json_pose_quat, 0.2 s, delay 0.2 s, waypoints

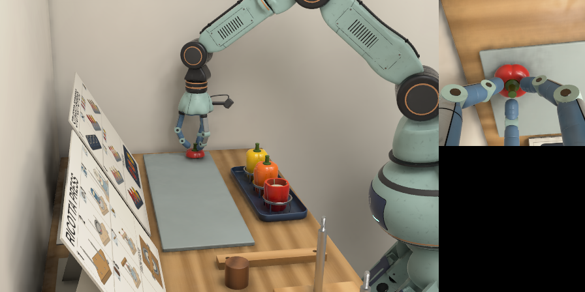R 533 -122 51, 1 1 -100, 42 91 1, 25, tips 0 -20 146, 18 10 147, -18 10 147. Camera 482 1495 616, -1 -94 -33, -100 0 2
{"arm": {"position": [0.533, -0.122, 0.051], "rotation": [0.004, 0.215, 0.977, 0.004], "gripper": 0.025, "thumb": [0.000, -0.020, 0.146], "index": [0.018, 0.010, 0.147], "middle": [-0.018, 0.010, 0.147]}}

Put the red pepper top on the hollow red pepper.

{"arm": {"position": [0.533, -0.122, 0.048], "rotation": [0.005, 0.215, 0.977, 0.004], "gripper": 0.015, "thumb": [0.000, -0.015, 0.146], "index": [0.013, 0.008, 0.147], "middle": [-0.014, 0.008, 0.147]}}
